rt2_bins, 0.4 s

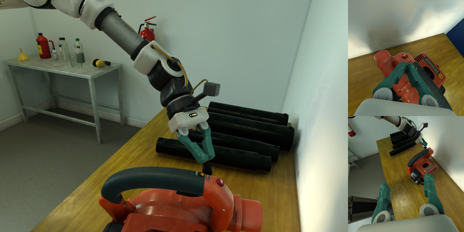R 428 -154 596, 26 79 -55, 96 -23 13, 72. L 716 175 380, 64 -46 -62, -58 -82 0, 0. Camera 792 -180 648, -33 82 -46, 92 38 2

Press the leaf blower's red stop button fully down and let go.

0 128 128 128 128 128 128 0 162 120 121 130 131 165 255
